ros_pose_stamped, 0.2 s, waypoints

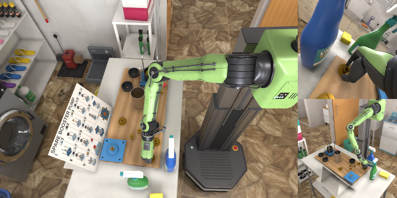R 199 -502 38, 4 0 -100, 99 -12 4, 19, tips 15 23 124, 15 70 125, 6 43 75, -10 40 66. Base. Camera 535 -422 1169, -54 -8 -84, -4 100 -7
pose: {position: {x: 0.1992, y: -0.5016, z: 0.0377}, orientation: {x: 0.747, y: 0.665, z: 0.016, w: 0.015}}
gripper: {position: 0.0190}
thumb: {thumb_x: 0.0151, thumb_y: 0.0228, thumb_z: 0.1242}
index: {index_x: 0.0151, index_y: 0.0703, index_z: 0.1251}
middle: {middle_x: 0.0064, middle_y: 0.0434, middle_z: 0.0746}
ring: {ring_x: -0.0099, ring_y: 0.0402, ring_z: 0.0664}
base: {forward: 0.0000, left: 0.0000, turn_left: 0.000}

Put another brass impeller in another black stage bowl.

pose: {position: {x: 0.2002, y: -0.5021, z: 0.0370}, orientation: {x: 0.746, y: 0.666, z: 0.015, w: 0.016}}
gripper: {position: 0.0189}
thumb: {thumb_x: 0.0147, thumb_y: 0.0229, thumb_z: 0.1243}
index: {index_x: 0.0154, index_y: 0.0705, index_z: 0.1256}
middle: {middle_x: 0.0063, middle_y: 0.0438, middle_z: 0.0744}
ring: {ring_x: -0.0099, ring_y: 0.0401, ring_z: 0.0666}
